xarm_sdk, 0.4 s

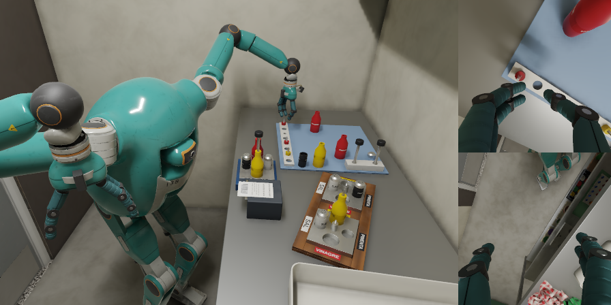R 270 -387 286, 0 0 -100, 50 87 0, 126, tips 0 -75 146, 12 74 147, -12 74 147. L 232 666 87, 0 0 -100, 85 -52 0, 28, tips 0 23 145, 12 -22 146, -12 -22 147. Base. Camera 726 -614 707, -46 72 -53, 84 54 0
right.set_servo_cartesian([270.5, -386.5, 285.7, 179.9, 0.3, 150.0])
right.set_gripper_position(850)
right.move_thumb(0.0, -74.9, 145.6)
right.move_index(11.5, 73.6, 146.7)
right.move_middle(-11.5, 73.6, 146.7)
left.set_servo_cartesian([232.0, 666.1, 87.1, -179.8, -0.1, 58.7])
left.set_gripper_position(186)
left.move_thumb(0.0, 22.8, 145.4)
left.move_index(11.5, -21.8, 146.2)
left.move_middle(-11.5, -22.0, 146.9)
base.move(0.0, 0.0, 0.0)

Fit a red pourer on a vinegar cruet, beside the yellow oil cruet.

right.set_servo_cartesian([270.6, -386.6, 285.6, 179.9, 0.3, 150.0])
left.set_servo_cartesian([213.1, 691.0, 65.9, -179.8, -0.2, 58.6])
left.set_gripper_position(188)
left.move_thumb(0.0, 22.4, 145.6)
left.move_index(11.5, -21.9, 146.1)
left.move_middle(-11.5, -21.9, 146.9)
base.move(0.0, 0.2, 0.0)
